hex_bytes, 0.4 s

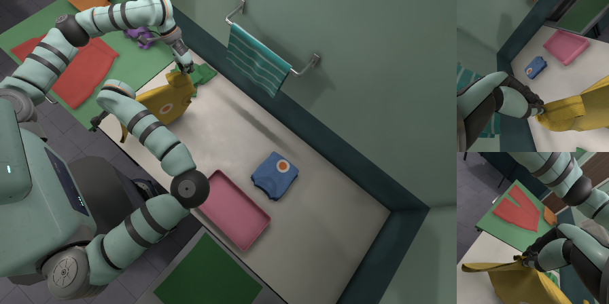R -286 736 386, 0 100 0, -55 0 83, 0, tips 12 33 105, 18 42 105, 3 41 105. L -80 733 522, 0 100 0, -77 0 63, 0, tips 13 -32 105, 18 -41 105, 3 -39 104. Base. Camera 1037, 9 95 31, 100 -10 0

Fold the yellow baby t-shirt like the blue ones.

7BD66A9AB7ED7F97B3FFF80080080080080080080080080084765A9A5800800800FFF800800800800800800800800800800800800
